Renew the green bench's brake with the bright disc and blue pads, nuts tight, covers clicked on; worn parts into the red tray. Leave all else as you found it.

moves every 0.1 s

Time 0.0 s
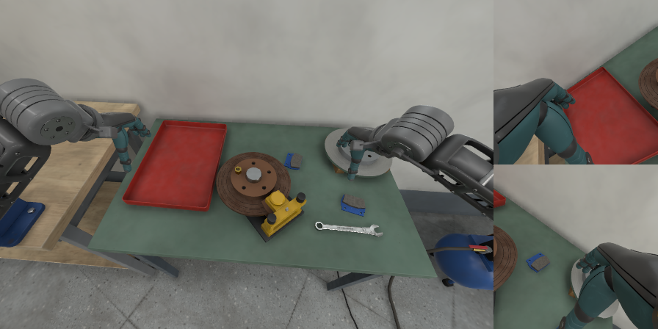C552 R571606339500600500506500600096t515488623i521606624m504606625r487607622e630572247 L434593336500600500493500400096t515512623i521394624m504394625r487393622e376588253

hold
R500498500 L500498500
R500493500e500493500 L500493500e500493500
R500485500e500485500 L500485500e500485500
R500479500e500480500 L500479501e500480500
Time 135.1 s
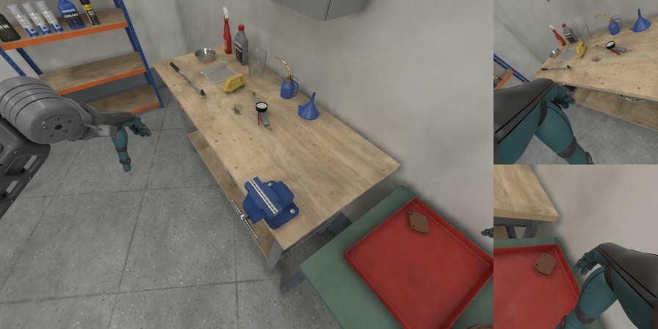C552 R674642289501600499534500594090t515494624i523599626m506600626r490541566e640591180 L434592336500600500493500400096t515512623i521394624m504394625r487393622e377588254

B457466430
B455462426
B456458423
B458455422
B461453423
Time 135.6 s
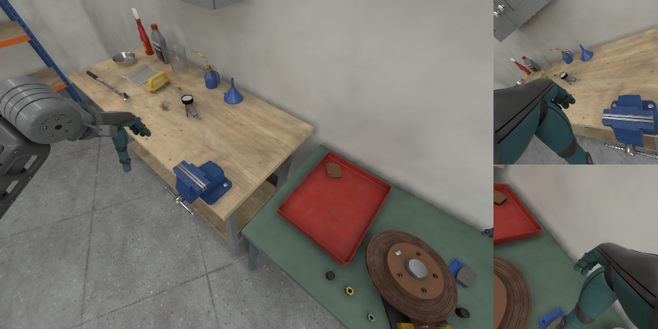C552 R674642289502600499534500594090t515494624i523599626m506600626r490541566e640592180 L434592336500600500493500400096t515512623i521394624m504394625r487393622e377588254

B466453425
B471454429
B476456435
B480461442
B485467451
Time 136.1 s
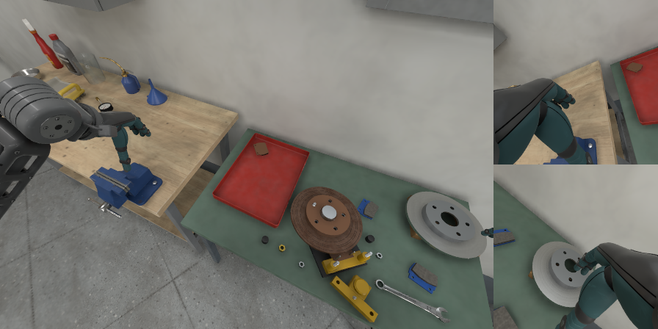C552 R674642289502600499534500594090t515494624i523599626m506600626r490541566e640592180 L435593336500600500493500400096t515512623i521394624m504394625r487393622e376588254

B490473461
B493480471
B496488482
hold
hold
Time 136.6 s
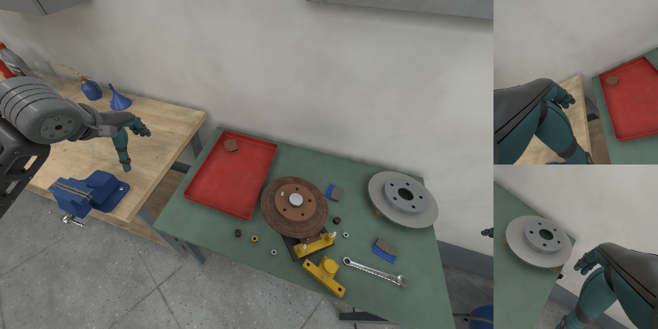C552 R674642289502600499534500594090t515494624i523599626m506600626r490541566e640591180 L435593336500600500493500400096t515512623i521394624m504394625r487393622e376588254

hold
hold
hold
hold
hold
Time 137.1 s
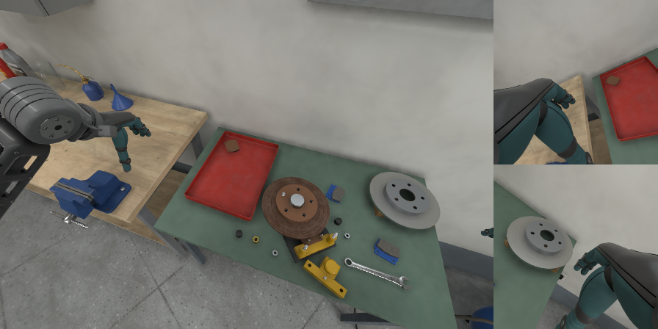C552 R674642289502600499534500594090t515494624i523599626m506600626r490541566e640591180 L434592336500600500493500400096t515512623i521394624m504394625r487393622e377588254

hold
R500504500e500504500 L500504500e500504500
R500510500e500510500 L500510500e500510500
R500516500e500517500 L500516500e500517500
R500521500e500520500 L500521500e500521500
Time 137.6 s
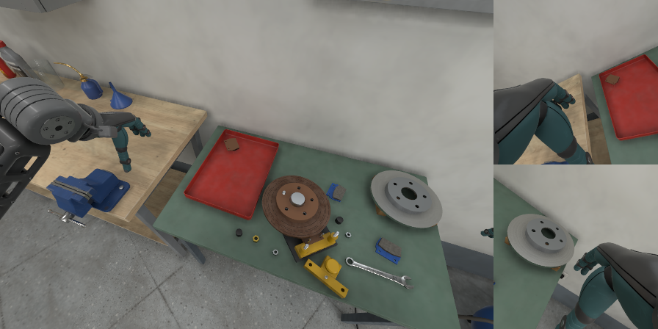C552 R674643289502600499534500594090t515494624i523599626m506600626r490541566e640591180 L434593336500600500493500400096t515512623i521394624m504394625r487393622e377588254

R500526500e500522500 L500526500e499523498
R500526500e500522500 L500526500e499522498
R500522500e500522500 L500523500e500521499
R500520500e500520500 L500520500e500520500
R500520500e500520500 L500520500e500520500
